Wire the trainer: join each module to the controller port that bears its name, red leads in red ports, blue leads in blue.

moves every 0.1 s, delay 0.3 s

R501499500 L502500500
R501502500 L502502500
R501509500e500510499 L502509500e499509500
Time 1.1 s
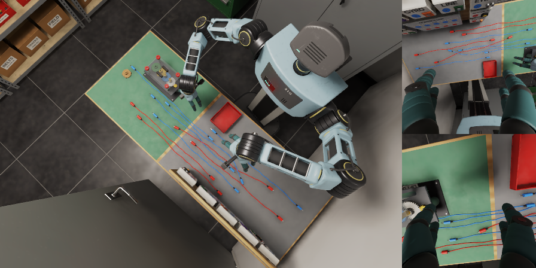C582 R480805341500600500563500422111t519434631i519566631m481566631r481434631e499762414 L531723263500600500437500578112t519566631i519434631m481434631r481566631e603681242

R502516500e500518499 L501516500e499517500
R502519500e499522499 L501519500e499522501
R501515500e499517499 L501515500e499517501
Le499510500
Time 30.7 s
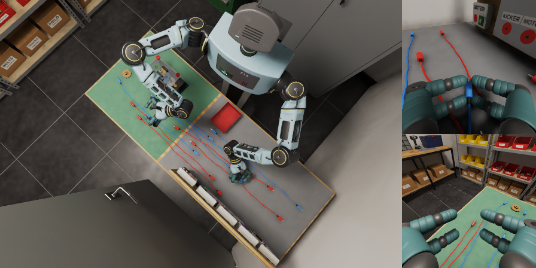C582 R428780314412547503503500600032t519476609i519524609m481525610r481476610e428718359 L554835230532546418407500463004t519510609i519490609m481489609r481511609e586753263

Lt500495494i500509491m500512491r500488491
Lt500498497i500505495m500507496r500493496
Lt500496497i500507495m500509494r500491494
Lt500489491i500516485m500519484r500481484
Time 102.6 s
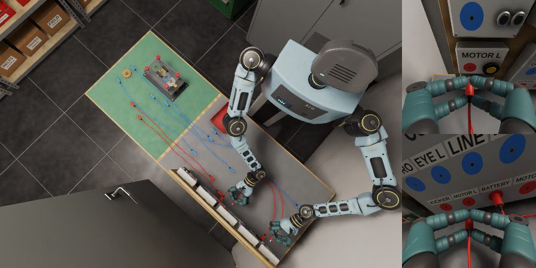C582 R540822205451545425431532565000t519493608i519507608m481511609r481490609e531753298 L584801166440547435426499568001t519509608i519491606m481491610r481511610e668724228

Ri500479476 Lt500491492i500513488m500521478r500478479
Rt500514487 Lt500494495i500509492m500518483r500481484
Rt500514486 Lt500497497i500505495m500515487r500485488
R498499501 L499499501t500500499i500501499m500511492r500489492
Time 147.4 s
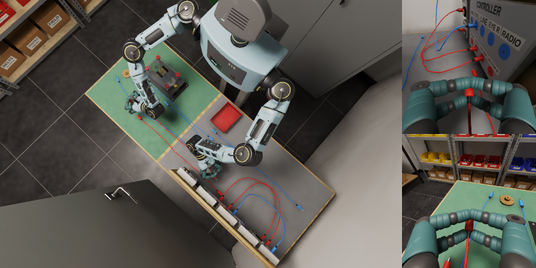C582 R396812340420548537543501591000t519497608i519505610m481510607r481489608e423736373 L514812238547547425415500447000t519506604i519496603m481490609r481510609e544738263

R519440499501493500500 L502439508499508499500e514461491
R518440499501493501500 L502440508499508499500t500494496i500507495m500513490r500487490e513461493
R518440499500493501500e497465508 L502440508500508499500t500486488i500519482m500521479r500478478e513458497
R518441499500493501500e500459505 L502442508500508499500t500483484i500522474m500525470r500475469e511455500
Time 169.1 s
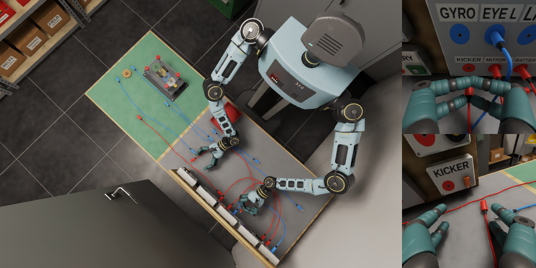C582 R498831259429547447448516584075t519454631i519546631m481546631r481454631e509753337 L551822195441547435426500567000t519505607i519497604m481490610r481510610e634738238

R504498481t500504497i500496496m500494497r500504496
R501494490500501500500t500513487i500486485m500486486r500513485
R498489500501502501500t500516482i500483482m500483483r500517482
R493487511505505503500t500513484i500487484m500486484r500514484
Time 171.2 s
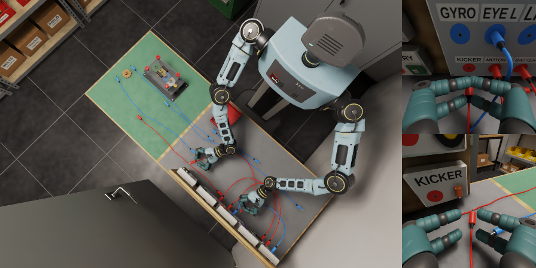C582 R488830257419547464459500591019t519483609i519518609m481517609r481482609e516754333 L551822195441547435426500567000t519505607i519497604m481490610r481510610e634738238

R497509501t500497503i500504504m500505504r500496504
R499507502
hold
R500501502i500503502
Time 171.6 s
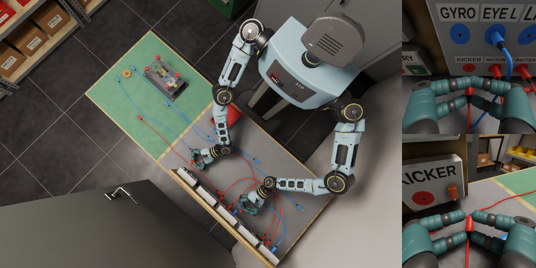C582 R483834256419547463459500591005t519489606i519510604m481509604r481490605e519757333 L551822195441547435426500567000t519505607i519497604m481490610r481510610e634738238

Rm500502502
Rm500502502r500498501
hold
Rt500505500i500495500m500496501r500504501
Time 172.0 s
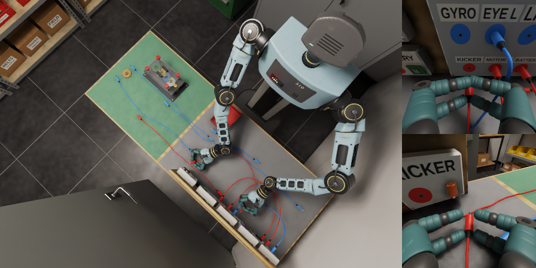C582 R483835256419547463459500591014t519484609i519515609m481515608r481486608e522758333 L552822195441547435426500567000t519505607i519497604m481490610r481510610e634738238

hold
Rt500505500
Rt500505500i500495500m500495500r500505500
Rt500505500i500495500m500495500r500505500
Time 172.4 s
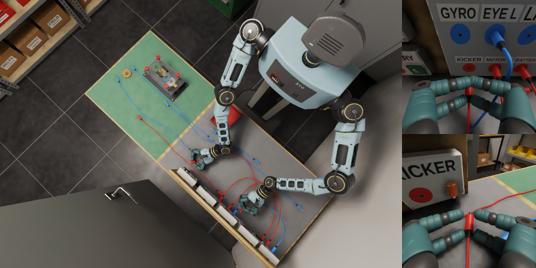C582 R483835256420547463459500591010t519487609i519513609m481514609r481486609e522758333 L552822195441547435426500567000t519505607i519497604m481490610r481510610e634738238

Rt500505500i500495500m500497500r500503500
Rt500501500i500499500m500499499r500501499
Rt500503497i500494495m500492494r500508494
Rt500501498i500497497m500495497r500505497
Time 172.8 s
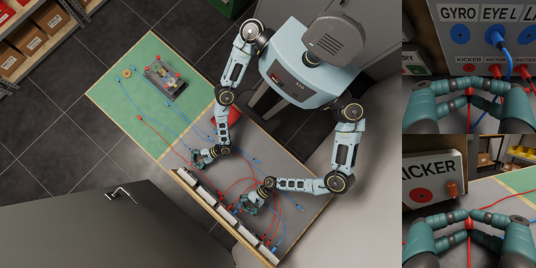C582 R483835256420547463459500591000t519493609i519508609m481511610r481490610e522758333 L552822195441547435426500567000t519505607i519497604m481490610r481510610e634738238

Rt500500499i500500499m500497498r500503498
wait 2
R502499503
R507497506t500507494i500489491m500487490r500513490
R513490508t500513487i500481480m500478478r500522478
R518481509t500514486i500479477m500476473r500524473e478485501
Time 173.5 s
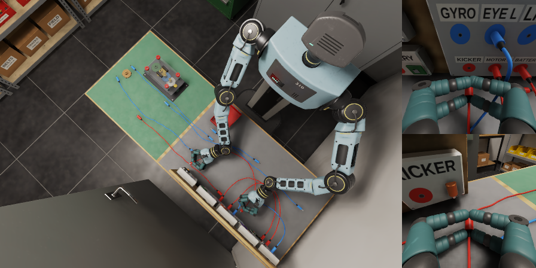C582 R483835256420547463459500591000t519493608i519507608m481511609r481490609e522758333 L552822195441547435426500567000t519505607i519497604m481490610r481510610e634738238

R518474506500497500500t500510490i500484483m500478478r500522478e474480500
R515471501500493500500t500507494i500488489m500481483r500519483
R512475493500488500500t500504496i500492492m500485487r500515487
R510483486500483501500t500501498i500497496m500488491r500511491
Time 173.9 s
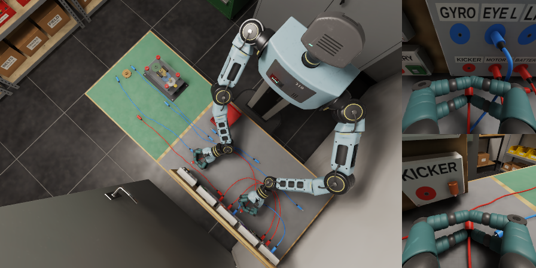C582 R487833258420547463458500591000t519495606i519504606m481511609r481490609e517756334 L551822195441547435426500567000t519505607i519497604m481490610r481510610e634738238

R509491481500479501500t500498500i500502499m500493495r500507495
R508495479500477500500t500495502i500506502m500497498r500503498
R507497482500479500500
R506498487500484500500t500501500i500498499m500492495r500508495
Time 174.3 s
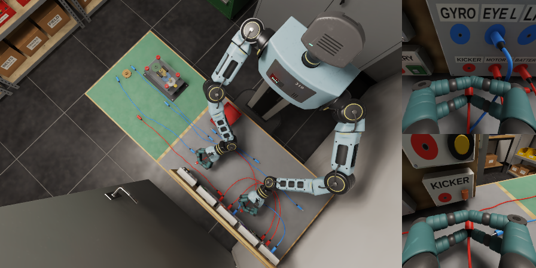C582 R492825256425547454448500585000t519494606i519505606m481511609r481490609e509749334 L551822195441547435426500567000t519505607i519497604m481490610r481510610e634738238

R503498493500490500500t500510492i500486488m500482484r500518484
R502499497t500516485i500478476m500476472r500524472
Rm500475469r500525469
Rt500510491i500486486m500476474r500523474
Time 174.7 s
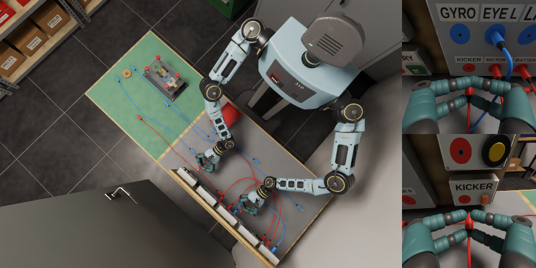C582 R495824249438546437429500570002t519490607i519509607m481511609r481490609e506746335 L551822195441547435426500567000t519505607i519497604m481490610r481510610e634738238

R500499501t500507494i500490490m500479479r500521479
Rt500504497i500494494m500482484r500518484
Rt500501499i500498497m500485488r500514488 L499499501
R497499498t500498501i500502500m500490492r500510492 L497499499
R494500494500499499500t500495503i500506503m500494496r500506496 L495499496
R491500490t500494503i500508504m500497498r500503498 L493500494501500500500
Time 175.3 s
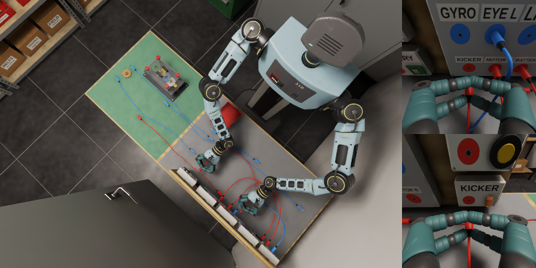C582 R495824247441547435426500567000t519494604i519504603m481511609r481490609e505745335 L551822195441547435426500567000t519505607i519497604m481490610r481510610e634738238

R489500489t500500501i500501501m500492494r500508494 L492500493
R490500491t500510492i500487490m500482484r500518484 L492499493
R492500493501499500500t500516485i500479478m500476472r500524472 L494499494
R494499494t500514486i500481479m500475469r500525469 L494499495
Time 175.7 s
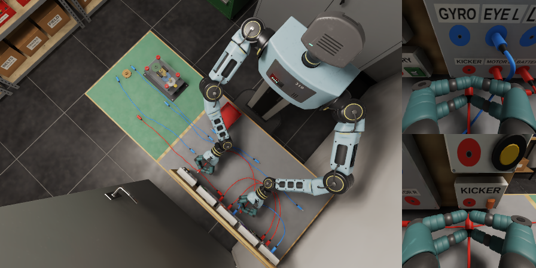C582 R494824245441547434425500567003t519489607i519509605m481511609r481490609e506746334 L550822193441547435426500567000t519505607i519497604m481490610r481510610e632739238

R494499495t500509492i500487488m500477474r500523474 L495499495
R494499496t500506495i500491492m500479479r500521479 L494499495
R493499496t500503497i500494495m500482484r500518484 L494499495
R493499495t500500499i500498498m500485488r500514488 L494499494
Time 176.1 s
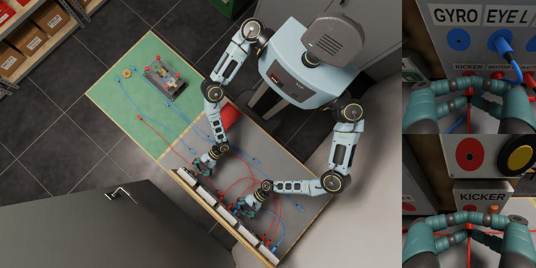C582 R491824242442548434425500566000t519495604i519504602m481510609r481490609e508746333 L548823191441548435426499567000t519505607i519497604m481490610r481510610e630739239

R491500494t500497501i500502501m500490492r500510492 L493500493
R490501492t500495503i500507504m500494496r500506496 L491500491
R489501491t500494504i500509505m500497499r500503498 L490501490
R488501492t500500501i500501501m500493496r500508495 L491501490
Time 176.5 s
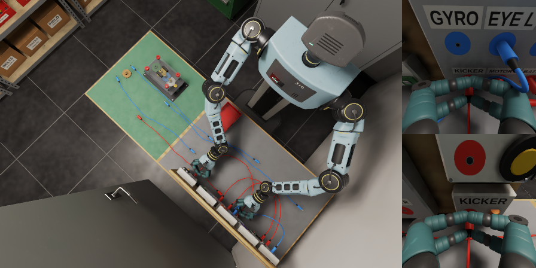C582 R489824240442548434425500566000t519493604i519504602m481511609r481490609e509747333 L546822189441548435426499567000t519505607i519497604m481490609r481510610e628740239

R488501492t500510492i500487489m500483486r500518485 L491501491
Rt500517484i500478477m500476474r500524474
Rt500514486i500481480m500475472r500525471
Rt500510492i500487489m500477477r500524476
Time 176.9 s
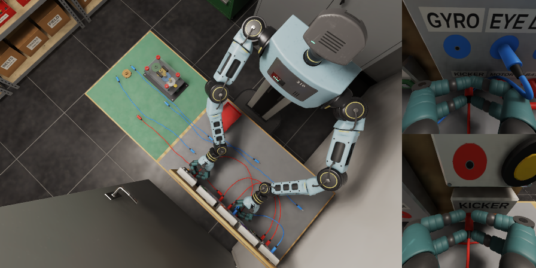C582 R488824239442548434425500566006t519488607i519511606m481511608r481490608e511748332 L545822188441548435426499567000t519505607i519497604m481490609r481510609e626740240

Rt500506494i500491492m500479481r500521480
Rt500503497i500494495m500482486r500518485
Rt500501499i500498498m500486490r500515489
Rt500498501i500503502m500490494r500511494
Rt500495503i500507504m500494498r500506497
Rt500494504i500509506m500497500r500503500 Lm500525470
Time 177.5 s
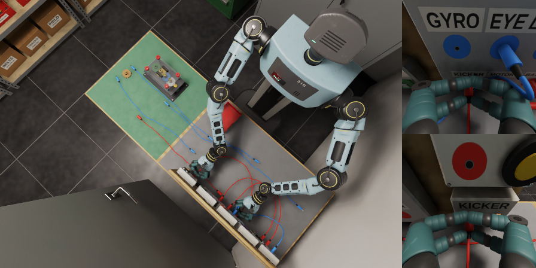C582 R488824239442548434425500566000t519493604i519504602m481510608r481490608e512748332 L545822188441548435426499567000t519505607i519497604m481490609r481510609e626741240

Rt500499501i500502502m500494497r500507497
Rt500509493i500488491m500483488r500517487
Rt500517484i500479477m500476476r500524475
Rt500515486i500480478m500475473r500525472
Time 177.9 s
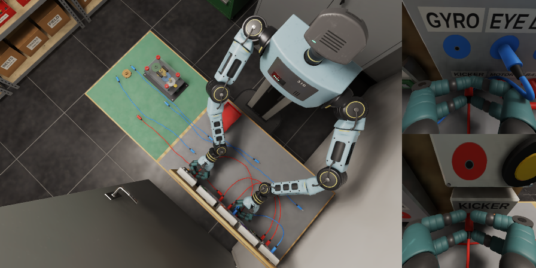C582 R488824239442548434425500566006t519488608i519511606m481511608r481489608e512748332 L545822188441548435426499567000t519505607i519497604m481490609r481510609e626741240

Rt500510492i500487488m500477477r500524476
R491501494t500507493i500489489m500478479r500522478 Lt500485485i500519480m500525471r500475471
R492501495t500502497i500495495m500483486r500517486 L492501492t500490490i500513488m500520480r500480480
R493501497t500492503i500508503m500495497r500505496 L494501493t500501498i500499499m500507493r500494493
R495501499t500486505i500516506m500504501r500496501 L495501495t500509502i500489505m500496500r500504500
R497501501t500487505i500516507m500505502r500495502 L498500499t500510502i500489505m500495501r500505501
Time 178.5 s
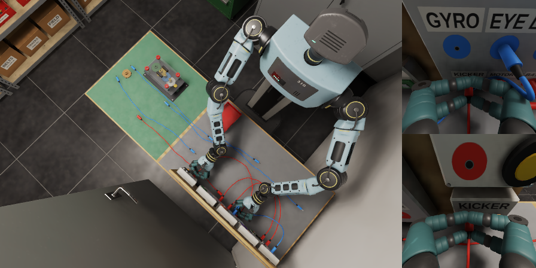C582 R488824239442548434425500566000t519494604i519504602m481511607r481490608e512748332 L545822188441548436426499567000t519505607i519497604m481490609r481510609e626741240

R501498505t500493503i500510505m500506503r500495503 L502498504t500509502m500494502r500505502
R506495510t500499501i500503502m500505503r500495504 L507494509t500506501m500494503r500506503
R513489516m500501501r500496503 L513489516r500504502
R519483522t500502500i500498500 L519483522m500500501r500501501
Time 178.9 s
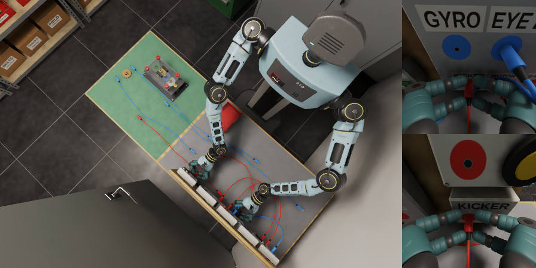C582 R487824239442548434425500566020t519481609i519517608m481513608r481487607e511748332 L545823187441548435426499567010t519514609i519488608m481487607r481513607e626740239

R525476529t500502500r500501500 L525476529r500499500
R527471534499501500500t500493500i500507501m500508500r500492499e476477510 L529471533500499500500t500509500i500490500m500493500r500507500
R524467539500504500500 L530467534500497500500t500508500
R516465543500508500500r500493499 L527465532500493500500t500504500
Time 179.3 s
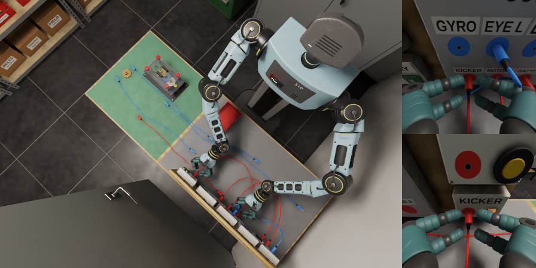C582 R491821244442548434425500566020t519482609i519518609m481516609r481483610e505744334 L549819192441548435426500567017t519518609i519486609m481483609r481517610e631737238

R503464546500514500500t500498500i500503500 L522464527500487500500
R491464547500519500500 L517465523499482500500
R483465548500522501500 L514465520499479499500e497491498
R480465549500523501500t500501500i500499500 L513466518499477499500e490492497
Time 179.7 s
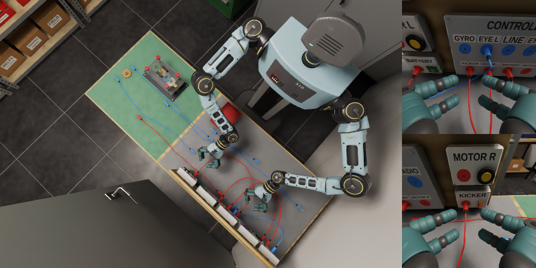C582 R499810257439548437428500570033t519475609i519524609m481523610r481476609e497736338 L559808203444548432422499563032t519525609i519476609m481477609r481523610e644730237

R479465549500524501500 L514466518500476499500
R479464549500525501500 L514466518500476500500
R479464549500525501500 L513466519499476500500
R479464550500525501500 L513466519499476500500
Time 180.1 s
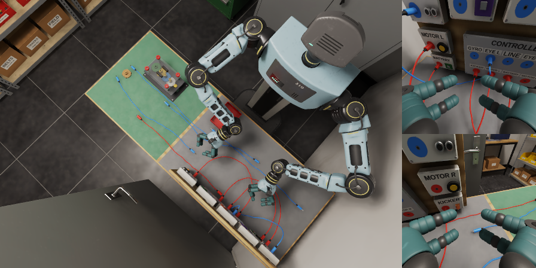C582 R493798273426548453447500585033t519475609i519525609m481524610r481475609e490730344 L564797209462548421410500543033t519524609i519476609m481476609r481524610e646727237

R480465550500525501500 L513466519499476499500
R479465550500525501500 L513466519499476499500
R480465550501525501500e491478517 L513466519499476499500
R480465549501525501500e493461512 L512467520500476500500e465477498
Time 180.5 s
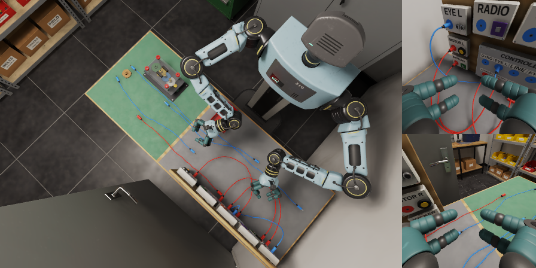C582 R486786290416548476472501596032t519476609i519524609m481524610r481475609e485726351 L570785215485548413401500517033t519524609i519476609m481476609r481524610e642725236

R482465548500524501500e497450509 L512467519500476500500
R483468545500523501500e499451510 L512468517499478500500e454436505
R487474537500518501500e501462510 L511474514499482499500e462443508
R491482527501514501500e501474507 L509480510499486499500e473457509
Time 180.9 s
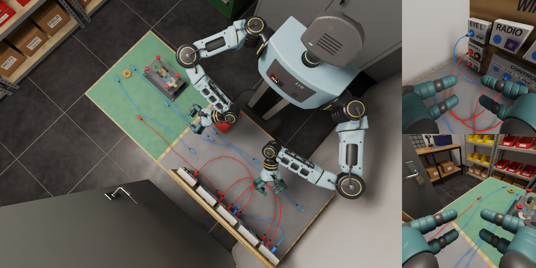C582 R479774307412547500500500600032t519476609i519524609m481524610r481475609e481719358 L574774221509548413401500490033t519524609i519476609m481476609r481524610e634723235

R496490516 Le486478506
R499495507
L502499501500498500500
hold
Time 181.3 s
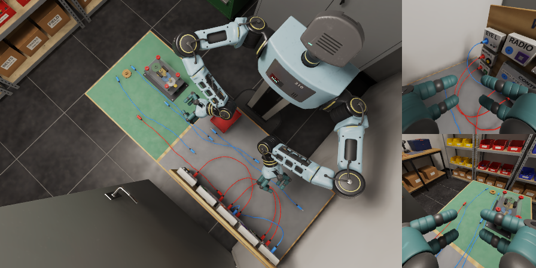C582 R474766319413547516519501598032t519476609i519524609m481524610r481475609e481705362 L578766226526547416404500471033t519524609i519476609m481476609r481524610e622705237

L501499501
hold
hold
hold
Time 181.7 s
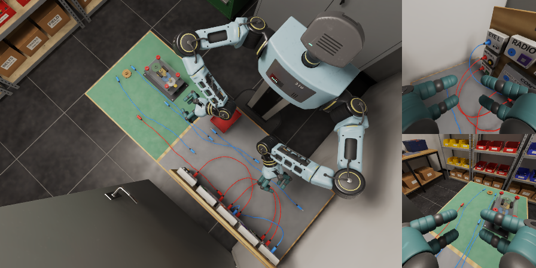C582 R474766319413546519521500598032t519476609i519524609m481524610r481475609e481703362 L578766226528547416405501468033t519524609i519476609m481476609r481524610e620703237

R502500500
hold
hold
hold
hold
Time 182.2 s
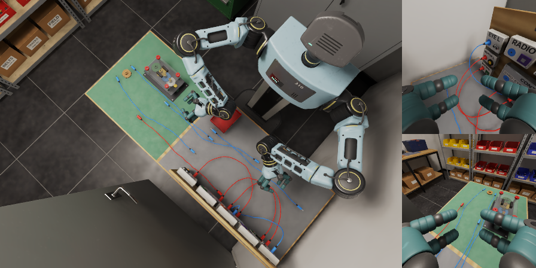C582 R474766319413546519521500598032t519476609i519524609m481524610r481475609e481703362 L578765226528547416405501468033t519524609i519476609m481476609r481524610e620703237

B501497500
B503489500
B506479500
B510468500
B513459500
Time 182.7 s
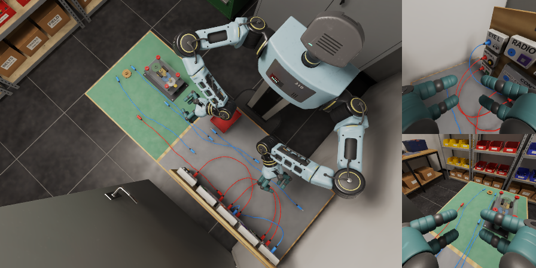C582 R474766319413546519521500598032t519476609i519524609m481524610r481475609e481704362 L578765226528547416405500468033t519524609i519476609m481476609r481524610e620703238

B515451500
B517445500
B518441500
B518439500
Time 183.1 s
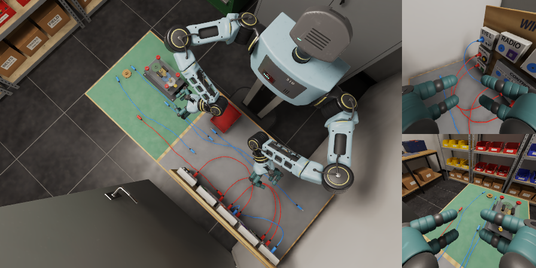C582 R463765325413546519521500598032t519476609i519524609m481524610r481475609e469704368 L567766231528547416405500468033t519524609i519476609m481476609r481524610e607703243

B519438500
B519440500
B517443500
B515448500
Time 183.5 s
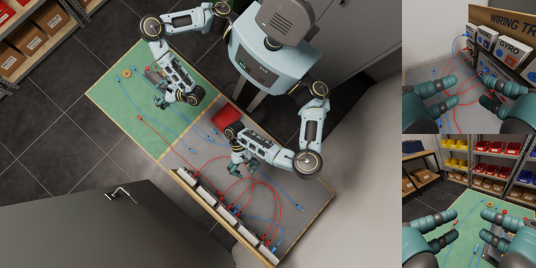C582 R438766336413546519521500598032t519476609i519524609m481524610r481475609e445704379 L542766242528547416405501468033t519524609i519476609m481476609r481524610e584703254

B514455500
B511464500
B508474500
B505484500
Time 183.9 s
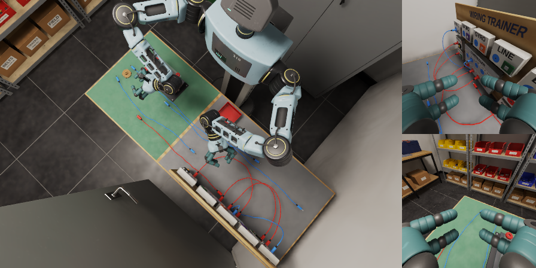C582 R414766347413546519521500598032t519476609i519524609m481524610r481475609e421704390 L518765254528547416405501468033t519524609i519476609m481476609r481524610e561703265

hold
hold
hold
hold
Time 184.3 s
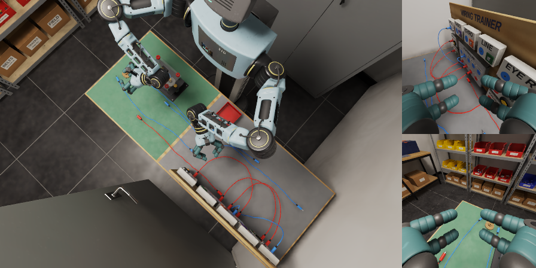C582 R402766353413546519521500598032t519476609i519524609m481524610r481475609e410704395 L506765259528547416405501468033t519524609i519476609m481476609r481524610e549703270

hold
hold
hold
hold
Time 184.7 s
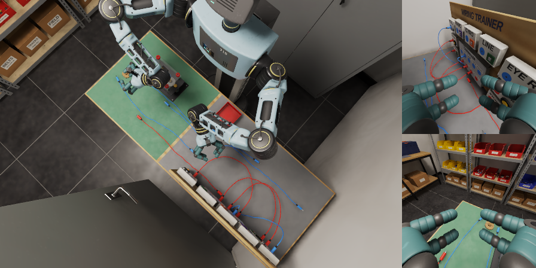C582 R404765352413546519521500598032t519476609i519524609m481524610r481475609e410704395 L507765259528547416405500468033t519524609i519476609m481476609r481524610e549703270

hold
hold
R501504501e500505499 L501504501e499505500
R500512501e500512499 L500512501e499512500
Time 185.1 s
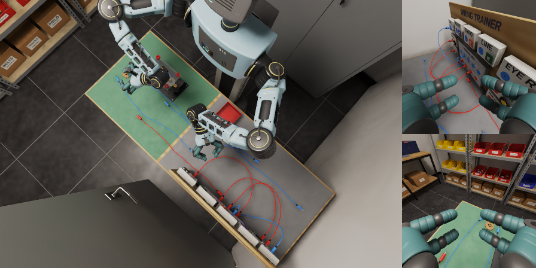C582 R403766352413546519521500598032t519476609i519524609m481524610r481475609e410704395 L506765259528547416405501468033t519524609i519476609m481476609r481524610e549703270

R500521501e500520499 L500521501e499520500
R500528501e500527498 L500528501e498527500
R501529500e500528498 L501529501e498528500
R501527501e500527498 L501527501e499527500
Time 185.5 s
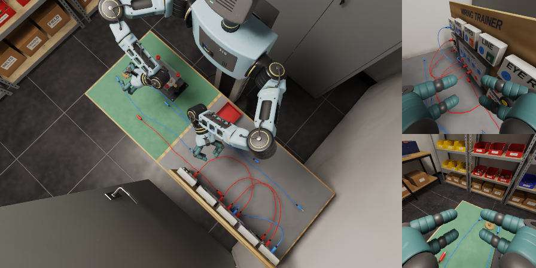C582 R403767352413546519521500598032t519476609i519524609m481524610r481475609e410705395 L507767259528547416405500468033t519524609i519476609m481476609r481524610e549704270

R501525501e500525499 L501525501e499525500
R501522501e500523500 L501522501e500523500
R501522501e500523500 L501522501e500523500
R501522501e500523500 L501522501e500523500
